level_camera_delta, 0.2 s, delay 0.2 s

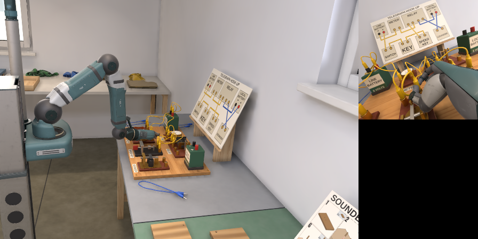R -100 696 1682, 26 44 86, 96 -8 -25, 0, tips 22 37 105, 19 57 108, 7 45 63. Base. Camera 755, 2 33 94, 100 -7 0

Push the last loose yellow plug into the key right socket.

R500500500500500500503t500497500i500503500m500499500 B500500500
